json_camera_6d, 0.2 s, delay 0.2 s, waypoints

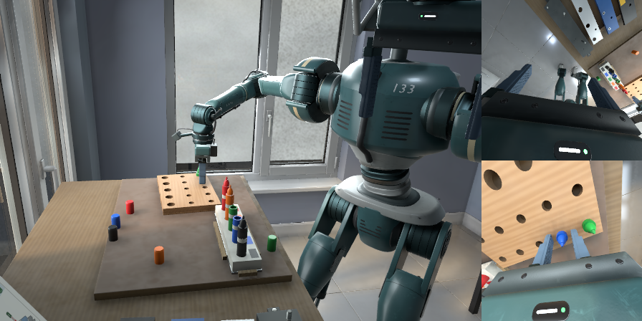R -124 55 1196, -5 94 34, -8 -34 94, 35. L 202 -51 425, -5 94 33, -71 -26 65, 110. Base. Camera 509, 4 -94 -34
{"right": {"position": [-0.124, 0.055, 1.196], "rotation": [-0.996, -0.019, -0.092, -0.080, -0.342, 0.936], "gripper": 0.035}, "left": {"position": [0.202, -0.051, 0.425], "rotation": [-0.700, 0.209, -0.683, -0.713, -0.265, 0.649], "gripper": 0.110}, "base": [0.000, 0.000, 0.000]}

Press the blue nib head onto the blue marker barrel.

{"right": {"position": [-0.124, 0.054, 1.197], "rotation": [-0.996, -0.022, -0.089, -0.077, -0.337, 0.938], "gripper": 0.013}, "left": {"position": [0.202, -0.050, 0.425], "rotation": [-0.700, 0.210, -0.683, -0.713, -0.265, 0.649], "gripper": 0.110}, "base": [0.000, 0.000, -0.001]}
